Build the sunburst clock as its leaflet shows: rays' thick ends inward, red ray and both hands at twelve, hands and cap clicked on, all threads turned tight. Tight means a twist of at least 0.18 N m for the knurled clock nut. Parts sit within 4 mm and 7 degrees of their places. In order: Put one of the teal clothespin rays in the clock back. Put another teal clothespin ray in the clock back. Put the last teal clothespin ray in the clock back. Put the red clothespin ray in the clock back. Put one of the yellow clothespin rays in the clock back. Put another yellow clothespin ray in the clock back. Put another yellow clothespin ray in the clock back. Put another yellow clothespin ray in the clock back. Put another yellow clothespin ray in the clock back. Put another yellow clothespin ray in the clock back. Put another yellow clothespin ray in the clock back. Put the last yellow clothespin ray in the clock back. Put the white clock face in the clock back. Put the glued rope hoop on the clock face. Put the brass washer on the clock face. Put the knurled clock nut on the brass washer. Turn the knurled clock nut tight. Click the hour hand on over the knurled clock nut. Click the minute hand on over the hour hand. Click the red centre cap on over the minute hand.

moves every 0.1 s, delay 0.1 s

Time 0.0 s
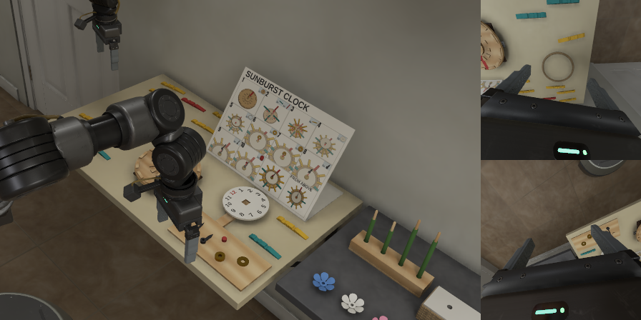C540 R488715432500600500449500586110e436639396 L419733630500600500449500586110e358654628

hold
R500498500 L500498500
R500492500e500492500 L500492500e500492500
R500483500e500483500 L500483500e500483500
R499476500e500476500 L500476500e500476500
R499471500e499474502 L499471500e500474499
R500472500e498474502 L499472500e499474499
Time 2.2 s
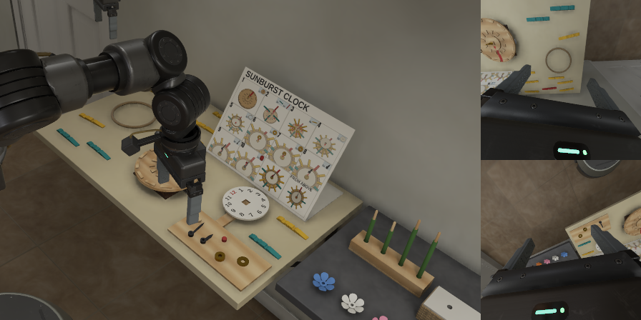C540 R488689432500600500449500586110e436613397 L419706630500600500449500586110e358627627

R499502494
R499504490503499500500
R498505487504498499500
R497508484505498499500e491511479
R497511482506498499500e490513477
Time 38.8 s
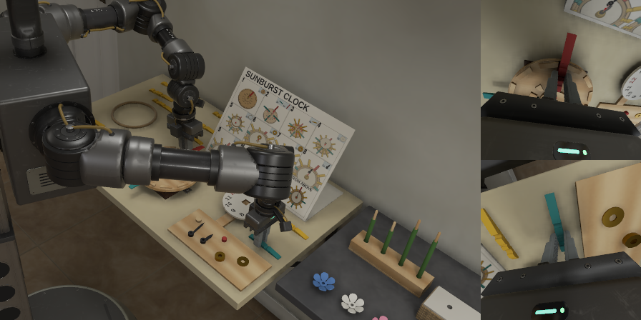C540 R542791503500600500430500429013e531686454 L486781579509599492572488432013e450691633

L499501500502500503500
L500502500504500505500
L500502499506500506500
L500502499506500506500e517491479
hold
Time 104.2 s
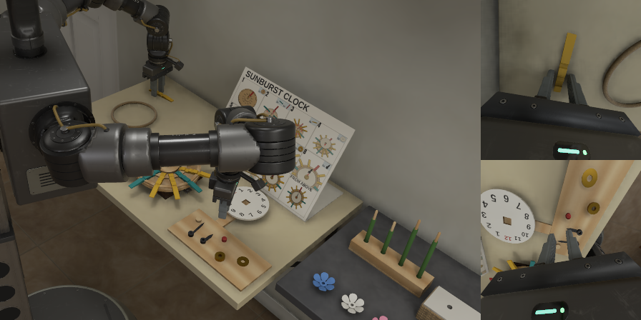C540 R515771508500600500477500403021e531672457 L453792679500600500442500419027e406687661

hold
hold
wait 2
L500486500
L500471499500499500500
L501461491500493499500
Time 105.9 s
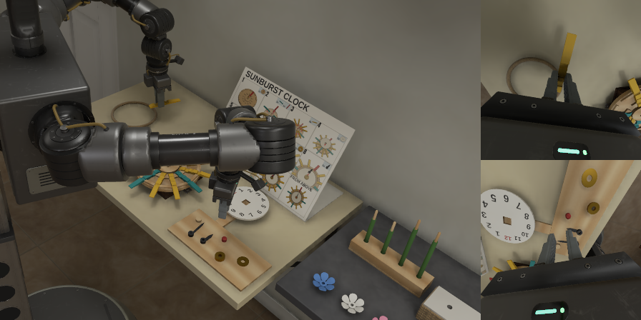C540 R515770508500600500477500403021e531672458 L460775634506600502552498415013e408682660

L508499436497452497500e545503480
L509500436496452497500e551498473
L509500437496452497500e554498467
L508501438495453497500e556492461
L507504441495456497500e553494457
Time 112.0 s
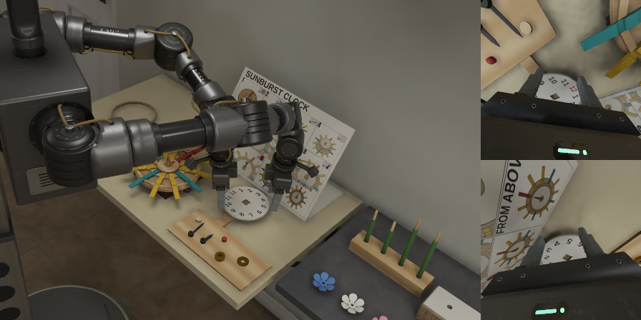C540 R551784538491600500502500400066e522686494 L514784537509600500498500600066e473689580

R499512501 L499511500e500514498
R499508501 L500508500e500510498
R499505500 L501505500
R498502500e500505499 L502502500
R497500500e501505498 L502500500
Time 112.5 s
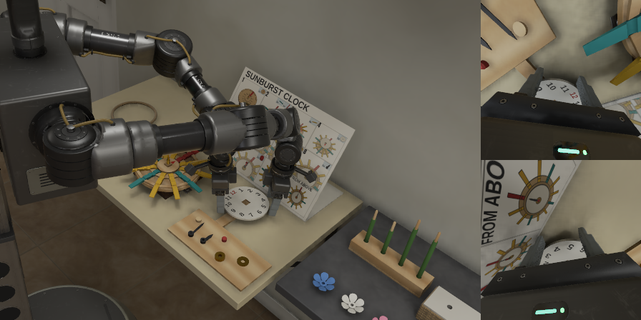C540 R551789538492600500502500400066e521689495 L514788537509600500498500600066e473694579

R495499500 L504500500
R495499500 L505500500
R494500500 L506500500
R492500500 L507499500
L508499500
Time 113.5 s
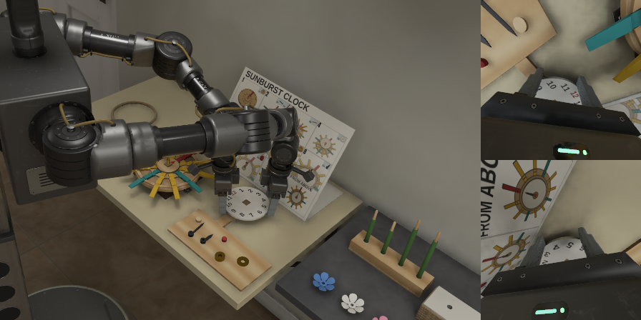C540 R550788537494600500501500400066e523690492 L516789537506600500499500600066e473694577

R491478502 L506475502
R489477501500501503500 L504474503500501497500
R485478501500505503500 L501474507500505497500
R481480502501509504500 L497477511500509497500
R476486502501513504500 L493482516500514498500
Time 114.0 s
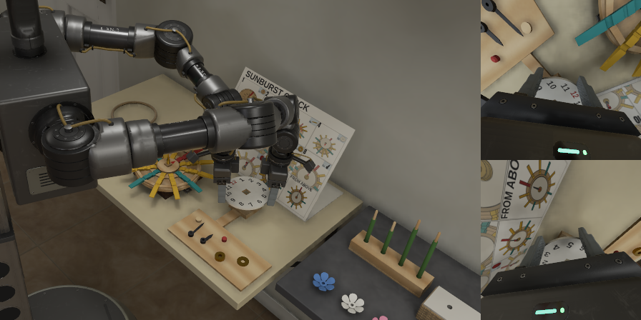C540 R548777537495600500497500400066e524682489 L514778538507600500503500600066e473688581

R472490502500516503500 L490487518499516498500
R469493503500518503500 L488490520499518498500
R468495504501518503500 L488492520499518497500e493487531
R468496504501518504500 L489493519499518497500
R468496504501518504500 L490494517499518497500
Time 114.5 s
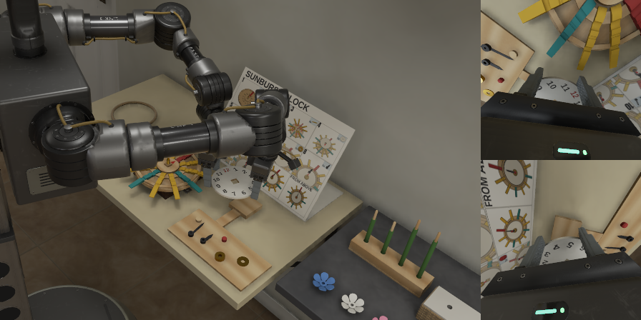C540 R538773537495600502468500405066e527680482 L506773548506600498532500595066e471681594

R467496505501518503500 L490494516499518498500
R467496506502518503500 L490494516499518498500
R466496507502518503500e501493497 L490493516498518498500
R466496508502518503500 L491494515498518498500
R466495509501518502500 L491494514498518498500
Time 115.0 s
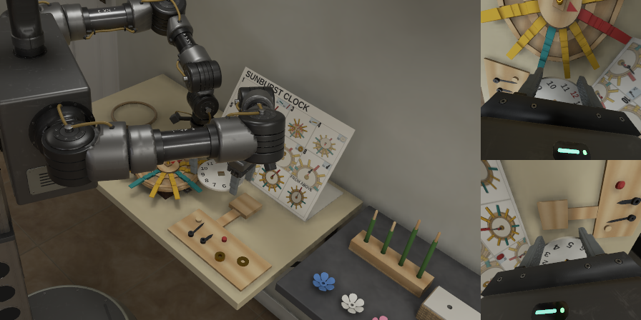C540 R526771537495600504440501420067e528681477 L498771557505600496560500580067e467677606

R466495509502518502500 L491494513498518498500
R466495510502518502500e499498505 L491494512498518498500
R466495510502518503500e498492508 L491494511498518499500
R465495511502518503500e497495510 L491494510498519499500
R465494512502519502500e497500511 L491493510498519498500
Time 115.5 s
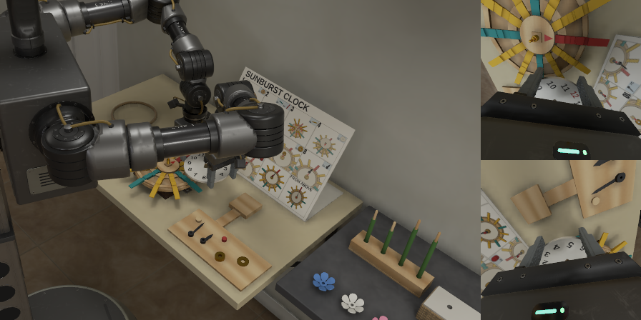C540 R512769539497600505419500442067e527679480 L492769566503600495582500558067e462673616

R465496513503519502500e496503512 L490495509497519499500
R465495514503519501500e494500517 L490494508497518499500
R464495515503518501500e493493520 L488496507497518499500
R464495516503517501500e491492523 L487496507497517499500
R465497517502515501500e491496524 L485498507497515500500
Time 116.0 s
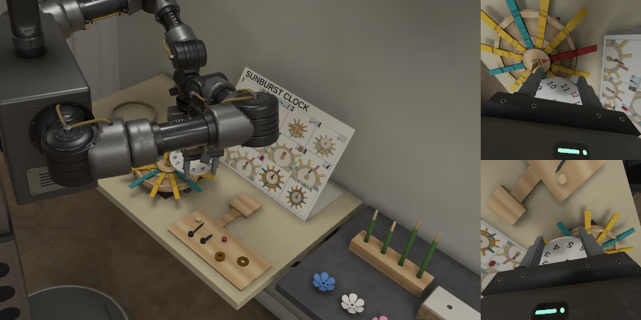C540 R496767541499600506405501470067e525677487 L486767574502600494595500530067e456670624

R466498518502514501500e489501526 L484498506498514500500
R467499519503512501500e488502526 L483499506498512500500
R469500519503511501500 L482500505497511500500
R470501519503510501500e485498526 L482502505497510500500
R472503518503509500500e484495526 L483505504497509500500e490502512
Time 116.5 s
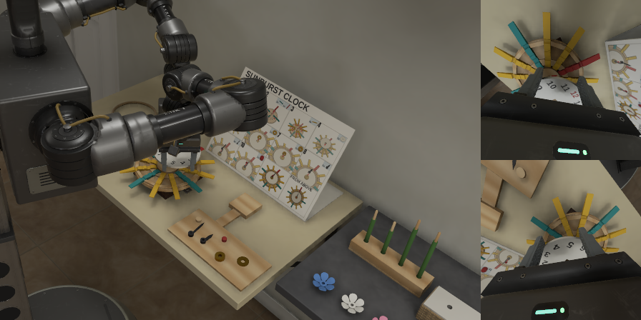C540 R481767547499600506400500490067e519676499 L477767580500600494600500509067e451668630

R480509515503506500500e489500519 L487511500497506500500
R489515511e494509511 L493516496497503500500
R496521508503502500500 L498521493
R499521507 L500522492
R500519507 L500520492
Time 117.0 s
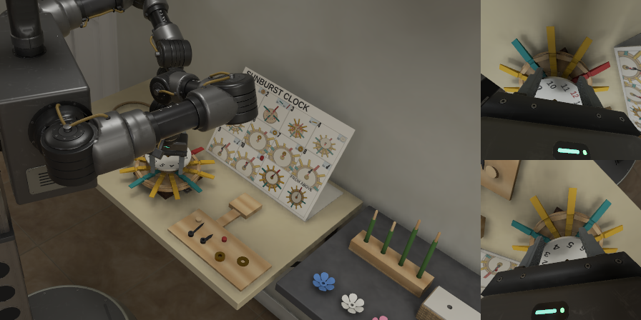C540 R474774549500600506400500497067e514679507 L473774583500600494600500502067e449672634

R499517507 L499518492
R499510507 L499511492
hold
R500500507
hold
L500499492
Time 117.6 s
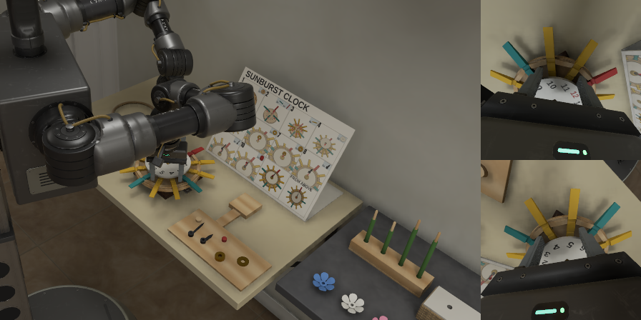C540 R474780549500600506400500497067e514685508 L473780583500600494600500502067e449678634

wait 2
R500499507502501501500 L500500492
R500500507 L501501492496500501500
L501502492
R500500507
R499500507 L500501492
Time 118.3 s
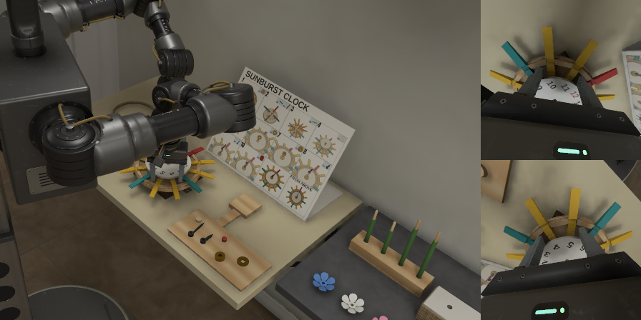C540 R474780549499600506400499497067e514685508 L473781583499600493600501502067e449678634

R499501507 L500501492
R499501507 L500502492
R500501507 L500502492
hold
hold
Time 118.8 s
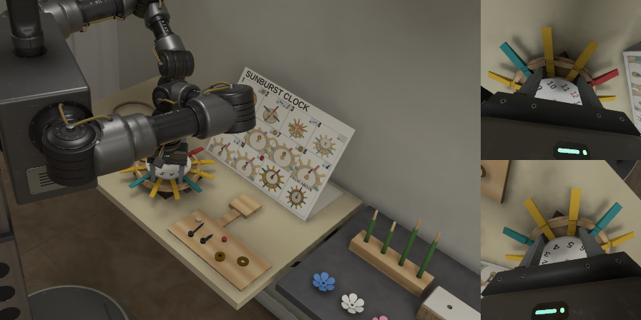C540 R474781549499600506400499497067e514686508 L473781583499600493600501502067e449679634

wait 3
R499499504 L499500494
R499499501 L499500497
R499499498 L500500500
R500498496 L500499503
R500494495 L499495504
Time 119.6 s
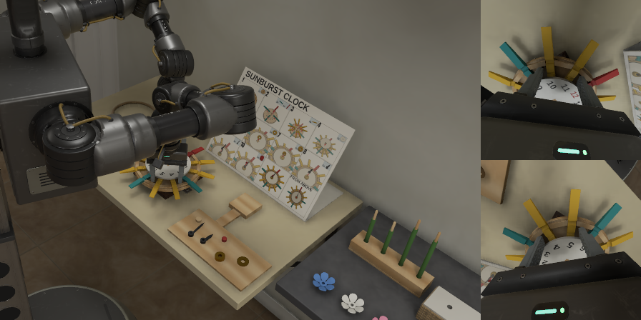C540 R474781549499600507400499498066e514686507 L473781583499600491600501502066e449679634

R501490495 L499490505500501500500
R505485491500496500500 L496485510500504500500
R512483484499490500496 L491482519500508499493
R524488471499481499500e517482470 L482487534501515499500e473482524
R533495461499473498493 L475494547502522498487
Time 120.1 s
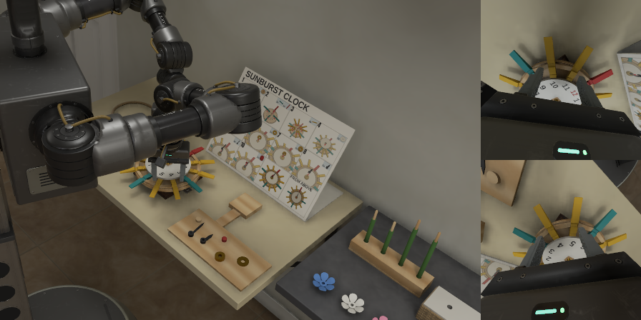C540 R476776545499600508400499492066e517681502 L472776588499600491600500497066e444675639

R539499454499468498500 L471499555502526498500
R540501452498467498500 L470500556502527498494e447504537
R540501452498467498500 L469501556502527498500e445507533
R540501453498467498495 L469501556502526499494e444511529
R540500453498467498500 L470500556502526499500e444508524
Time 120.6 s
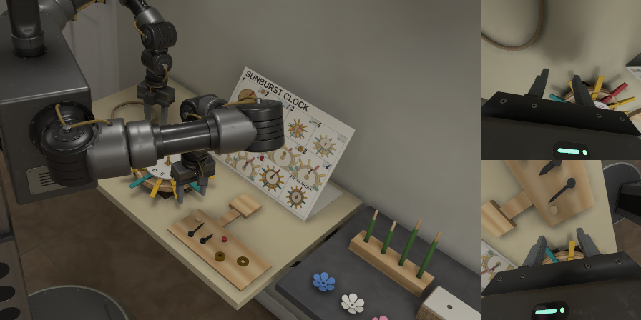C540 R495775524499600505417502444059e528676478 L457775613500600494590497456047e421673654

R541501452499466498497 L470500556502527499494
R541501452499466498500e502492445 L469501556502528499500e444507516
R540501452498467499497 L470500555503527499494e445508513
R539500453498467499500 L470501555503526499500e449506509
R539502454498468499500e495500452 L471503554502526499500e458503504
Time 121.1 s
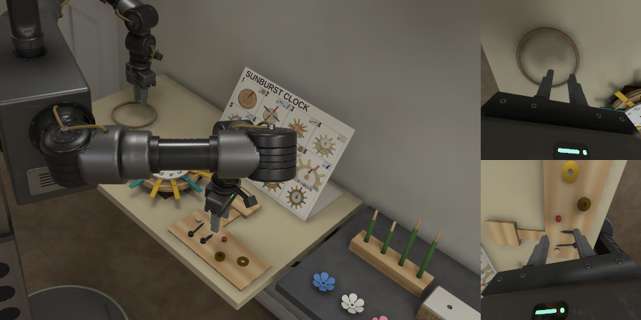C540 R515775501499600503461502408048e531672450 L442775640500600497561498421029e393677663

R533509462499472499500e495510461 L477512543502521500500e470506503
R526517470499478499500e496520470 L484520531502515500500e482514502
R516522482499487499500e498522485 L491525516501508500500e494516502
R507522492499494500497 L497523507501504500497e501513499
R501514499500499500497 L500515502
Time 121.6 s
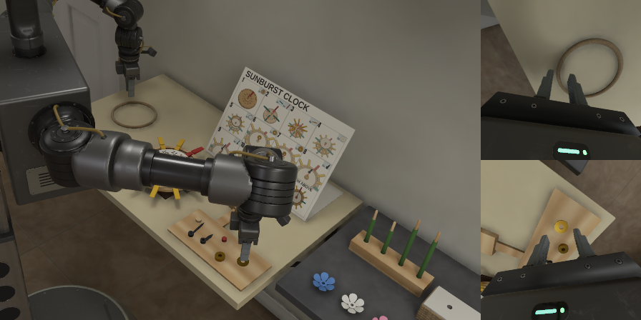C540 R530781484500600500501500400048e529678433 L431782659500600500534500406029e379681664

R499506500500500500497
hold
hold
hold
hold
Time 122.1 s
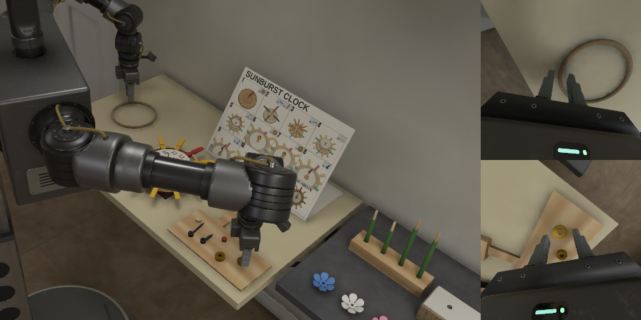C540 R530784484500600500503500400045e529680433 L431785659500600500533500406026e380683664

R500506501 L499507500499499500500
R499512501500500499500 L499513500
R499514501 L499514500
R499511501 L500511500
R500506500 L500506500
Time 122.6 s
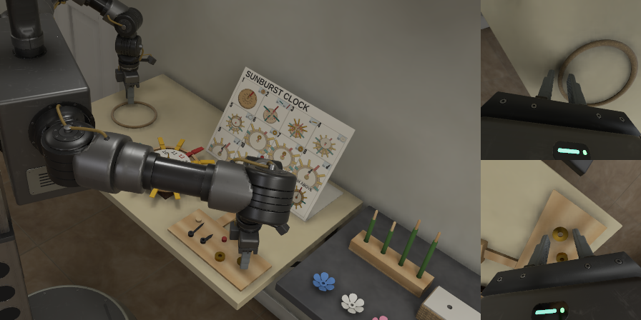C540 R530788484500600500503500400045e530683434 L431789660500600500534500406026e381685664

L500503500
hold
R500500500
hold
R500501500500500500477 L500500500500500500474
hold
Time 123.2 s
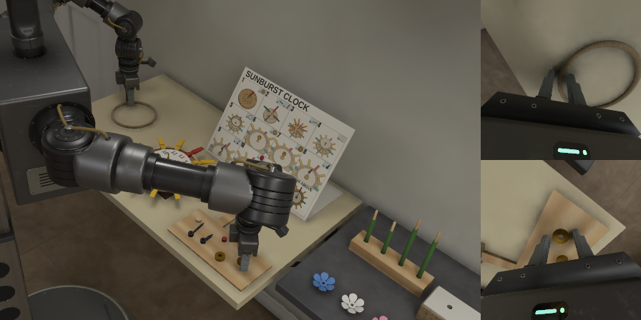C540 R530790484500600500503500400045e530684435 L431791660500600500534500406026e382686664

hold
hold
hold
hold
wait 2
L497486495
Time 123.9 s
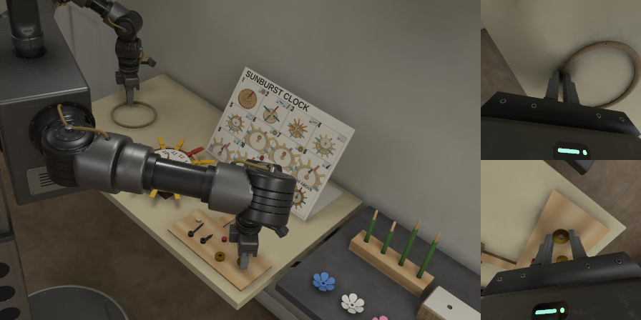C540 R530790484500600500503500400031e530684435 L431791660500600500534500406010e382686664

L493472488
L486463474
L479462462
L479463452
L485465447e501486499
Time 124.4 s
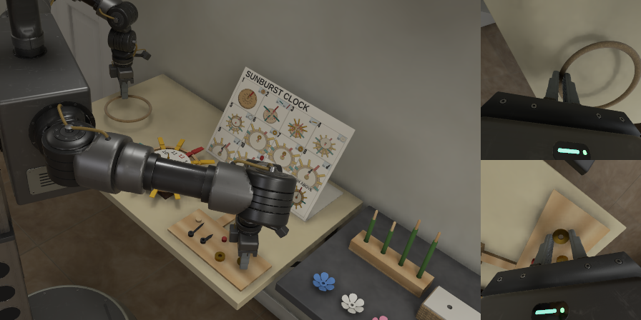C540 R530790484500600500503500400031e530684435 L426779651500600500534500406010e374682664

L500473443e528484500
L516480441e555484498
R501500500 L531488443e574488493
L540494445e584491485
L544498448e584491478
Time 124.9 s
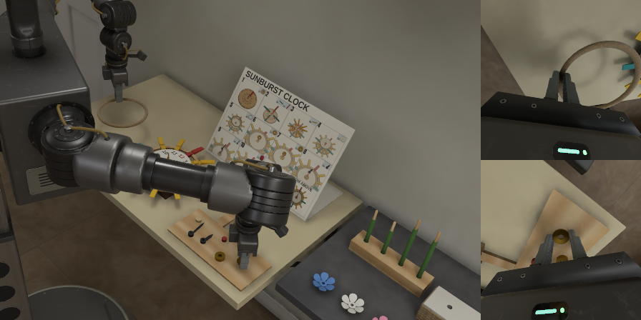C540 R530790484500600500503500400031e530684435 L429766624500600500534500406010e390675664

L546499449
L546500450
L546500451
L545501452
L543503454e552501459
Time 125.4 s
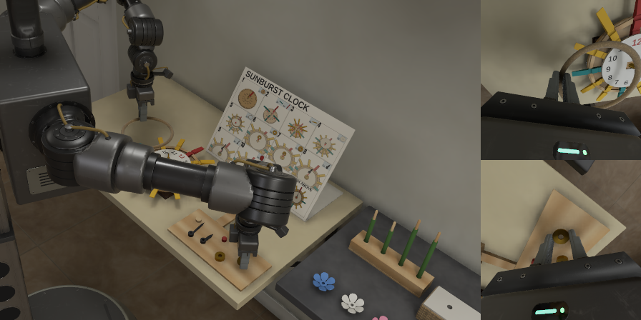C540 R530790484500600500503500400031e530684435 L452766599499600500534500406010e429673650

L534512464e540507465
L522522476
L511527488
L503526496
L500516500
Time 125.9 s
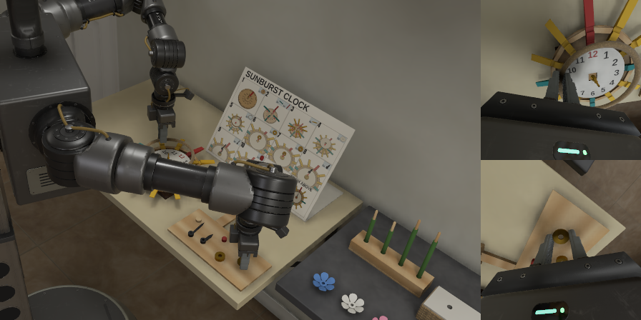C540 R530790484500600500503500400031e530684435 L467773584499600500534500406010e448678635

hold
hold
hold
hold
hold
